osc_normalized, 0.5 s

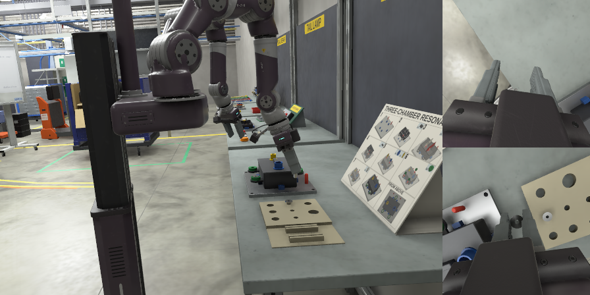R 405 -102 103, 30 -16 -94, -42 -91 2, 21. L 348 398 135, 34 25 -91, 58 -81 0, 50. Base. Camera -22 -1097 410, 19 96 -21, 98 -21 -7

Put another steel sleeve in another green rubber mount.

[0.329, 0.629, 0.098, 0.009, 0.004, 0.216, 0.66, 0.000, 0.000, 0.000, 0.000, 0.000, 0.000, -0.07, 0.000, 0.000, 0.000]
